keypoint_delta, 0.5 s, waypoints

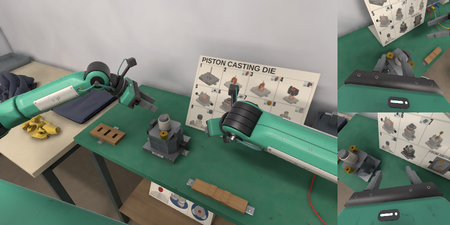R 124 470 503, -7 73 68, 100 0 10, 70. L -95 434 613, 71 69 16, 22 -1 -97, 44. Base. Camera 622, -5 61 79, 100 9 0

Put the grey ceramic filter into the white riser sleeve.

R500500500 L486475533506510483467508552 B500500500
